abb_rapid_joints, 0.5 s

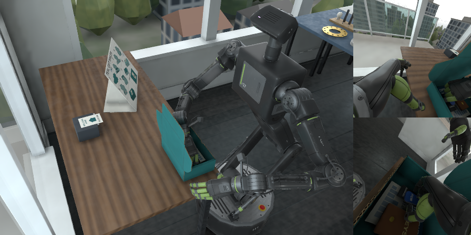R joints 41 14 -55 89 62 -71 -37, 424 55 25, 1 1 -100, 1 100 1, 25, tips 16 19 107, 17 75 107, 6 43 74, -10 40 66, -21 39 60. L joints 8 63 -10 106 94 -43 27, 478 271 160, 5 -76 -64, -100 -5 -1, 96, tips 15 17 120, 21 -110 121, 4 -111 123, -12 -111 119, -28 -108 100. Torso joints 442. Base. Camera 921 853 1134, -34 -66 -66, -90 43 3
T_ROB_R: MoveAbsJ [41.0,13.8,-55.0,88.7,62.4,-71.2,-37.1], vmax, fine, tool0;
T_ROB_R: g_MoveTo 24.9;
T_ROB_R: Set_thumb [16.2,19.1,106.7];
T_ROB_R: Set_index [16.6,74.7,107.1];
T_ROB_R: Set_middle [6.0,43.4,74.3];
T_ROB_R: Set_ring [-10.1,40.1,66.2];
T_ROB_R: Set_little [-21.1,38.7,59.9];
T_ROB_L: MoveAbsJ [7.8,62.6,-10.5,105.7,93.5,-42.6,27.0], vmax, fine, tool0;
T_ROB_L: g_MoveTo 96.0;
T_ROB_L: Set_thumb [15.1,16.5,120.3];
T_ROB_L: Set_index [20.7,-110.0,121.4];
T_ROB_L: Set_middle [3.6,-110.7,123.0];
T_ROB_L: Set_ring [-12.3,-111.2,119.1];
T_ROB_L: Set_little [-27.7,-108.4,99.5];
Set_torso [442.2];
Set_base [0.0,0.0,0.0];

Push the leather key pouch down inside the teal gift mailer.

T_ROB_R: g_MoveTo 25.1;
T_ROB_R: Set_thumb [15.6,18.7,106.1];
T_ROB_R: Set_index [15.9,75.0,106.9];
T_ROB_R: Set_middle [6.0,43.9,73.6];
T_ROB_R: Set_ring [-10.2,40.1,66.3];
T_ROB_R: Set_little [-20.7,38.7,59.8];
T_ROB_L: MoveAbsJ [3.4,60.8,-5.1,104.7,101.9,-45.9,19.8], vmax, fine, tool0;
T_ROB_L: Set_thumb [15.2,16.4,120.4];
T_ROB_L: Set_middle [3.6,-111.3,123.4];
T_ROB_L: Set_ring [-12.2,-110.6,119.0];
T_ROB_L: Set_little [-27.5,-108.8,99.3];
Set_base [0.0,0.1,0.0];
